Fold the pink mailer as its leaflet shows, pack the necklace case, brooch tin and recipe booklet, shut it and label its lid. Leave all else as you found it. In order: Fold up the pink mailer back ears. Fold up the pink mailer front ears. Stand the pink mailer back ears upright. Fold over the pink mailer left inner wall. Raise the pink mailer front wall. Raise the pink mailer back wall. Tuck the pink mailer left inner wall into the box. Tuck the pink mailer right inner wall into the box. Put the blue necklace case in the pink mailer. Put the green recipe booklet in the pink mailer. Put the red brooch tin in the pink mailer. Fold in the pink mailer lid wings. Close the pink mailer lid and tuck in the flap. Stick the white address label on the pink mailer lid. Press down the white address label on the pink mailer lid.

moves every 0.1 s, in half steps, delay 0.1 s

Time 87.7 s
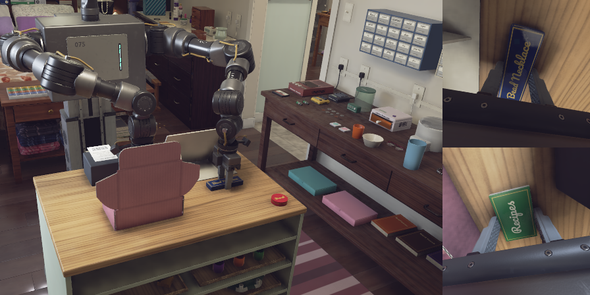C525 R450688572500600501454500589055e403593564 L519688583500600500545500411040e533594641

R504462498 L502462500
R504450498 L502452502
R504454500 L502456500
R504472500 L502470502
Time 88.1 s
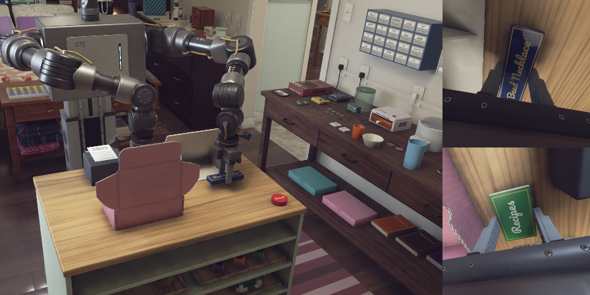C525 R451681572500600500454500589055e402588563 L519681583500600500545500411040e533590642

R504488498 L502486500
hold
hold
L502504500
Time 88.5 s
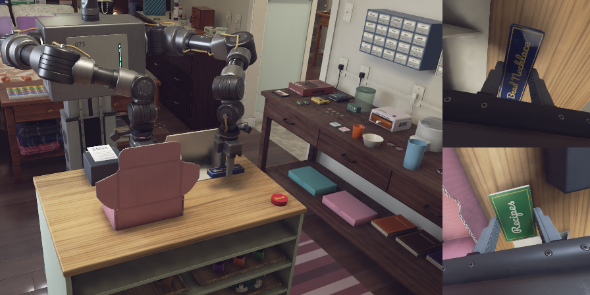C525 R450676572500600500454500589055e402585563 L519676583500600500545500411040e534587643

hold
R502498498 L502498500
R498488494e447480464 L500488498
R489472484e436468458 L492470494e467462465
R477456475e422458453 L480450489e456440458
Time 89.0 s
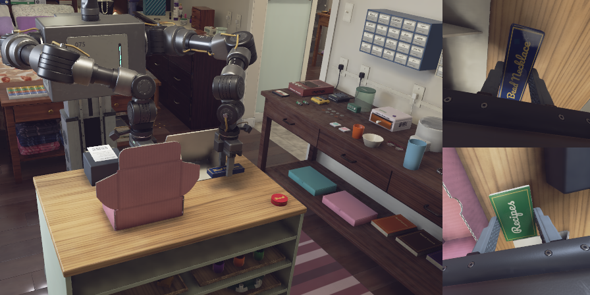C525 R450675571500600500454500589055e400582562 L518675583500600500545500411040e533585642

R458452457e400456444 L457446474e440436440
R432460438 L428462457e421456421
R415476423500500500500 L406482441e405476405
R409488415 L396494434
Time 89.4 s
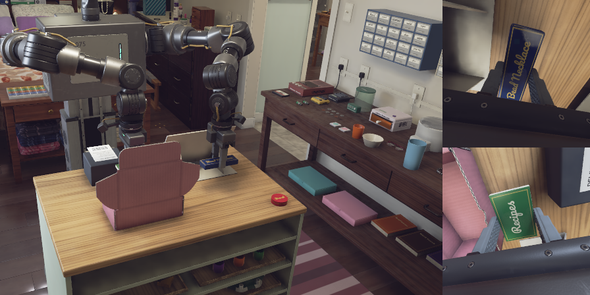C525 R439665561500600500454500589055e386575555 L507665576500600500545500411040e525577634

R415494407 L391498432500500500500
R424496403 L392498436e362486401
R445498404 L394498436e351484407
R463500411 L396496434e341494414
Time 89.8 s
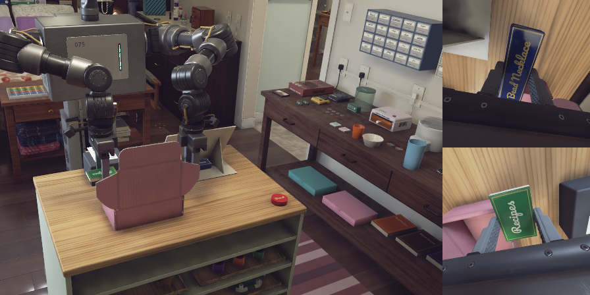C525 R423664544500600501454500589055e372573549 L487665564500600501545500411040e512577623

R479500429 L398502434500500500500e329516418
R490500452 L404512435e315526427
R497500474 L424534449
R500502490 L455560470500500500500
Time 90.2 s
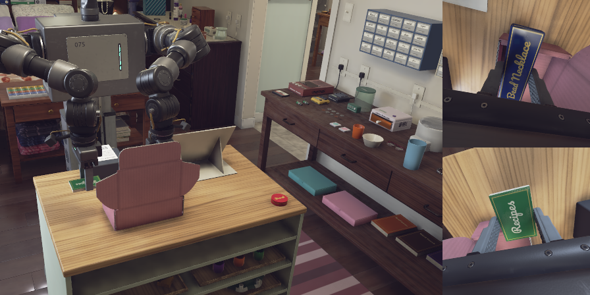C525 R417664529500600501454500589055e368573548 L464665548500600501545501411040e482580608

L482580489
L498584502
L506574510
L506556512
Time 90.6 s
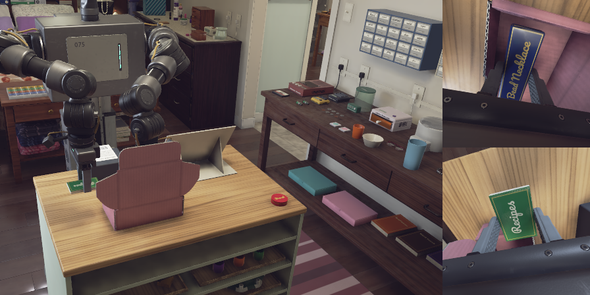C525 R416664528500600500454500589055e367574548 L459680543500600501545501411040e474593605

L504538514
L502528514
L504518512500500500510
L506512512500500500509
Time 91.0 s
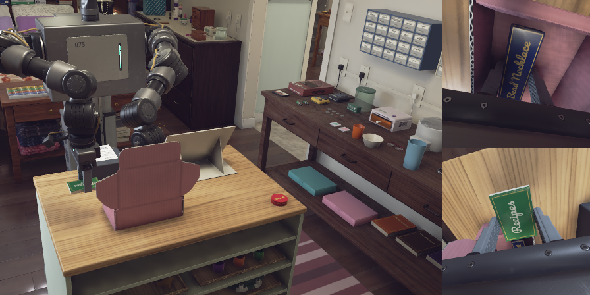C525 R416664528500600500454500589055e367574548 L459687544500600501545501411040e474597605

hold
L504504514
hold
hold
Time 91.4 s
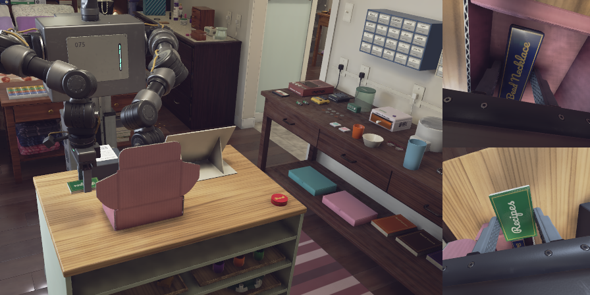C525 R416664528500600500454500589055e367574548 L459688543500600501545500411049e474597605

L504498514
L504488514
L504470512
L504448512
L510424514500498500527
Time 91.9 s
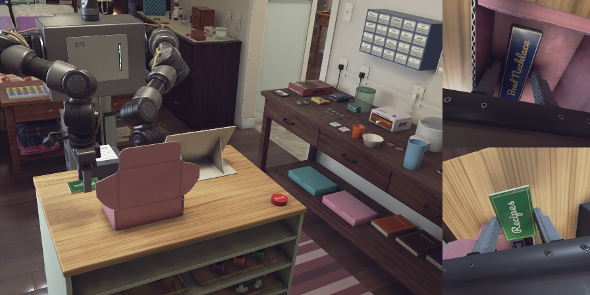C525 R416664528500600500454500589055e367574548 L459683543500600500545500411049e476592605

L519404517
L545418528500494500500
L582454543498490502500
L612486556496486502500
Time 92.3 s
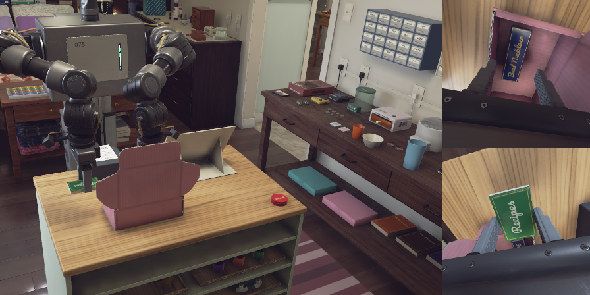C525 R416664528500600500454500589055e368574548 L462666545500600499547499412070e482581608

L622500560494486502500
L620500558494486502500
L614500558494486502500
L614498558494486502500
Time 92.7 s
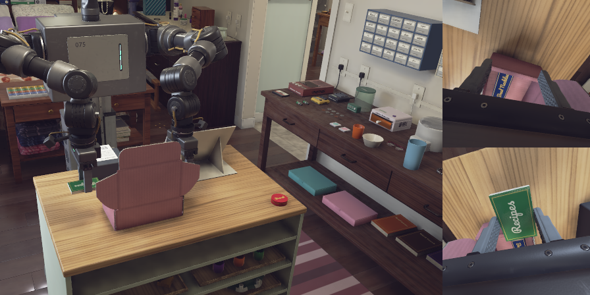C525 R417664528500600500454500589055e368574548 L488664558499600495557496418076e513579624

L616498558494486502500e550486544
L620500556494486502500e544484544
L618500556494486502500
L618500558496486502500
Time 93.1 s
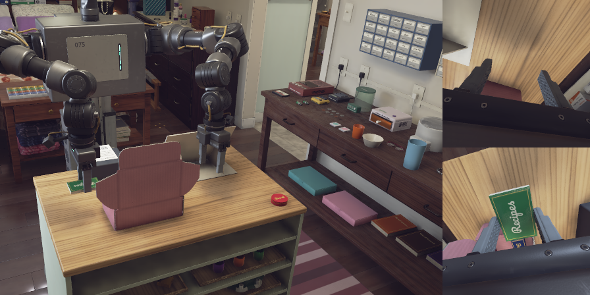C525 R416664528500600500454500589055e367573548 L512663569499600490565493424076e530579640

L618500556496486502500
L618502550494484502500
L620504546492482502500
L617512518490476504500e506500512
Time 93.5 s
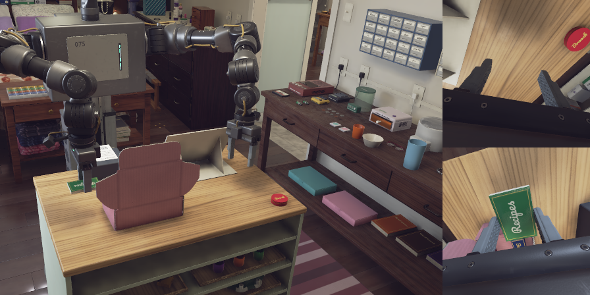C525 R416664528500600500454500589055e367573548 L533663579498599487571492431076e538580651

L609520474486466508500e485510471
L592530431484458511500
L571536403482456513500
L551542402484462511500
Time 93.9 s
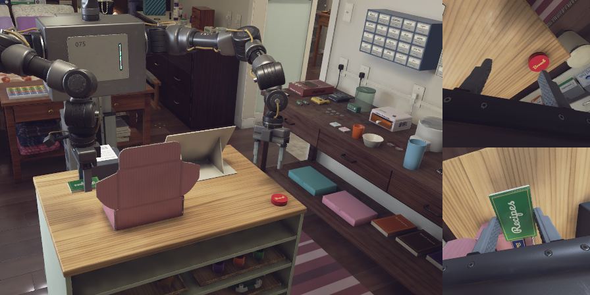C525 R416664529500600500454500589055e367574548 L555666577497597477586491449076e539586651

L539548421488472506500e420544401
L526548449492482504500e435538426
L513540474
L508530488498496500500
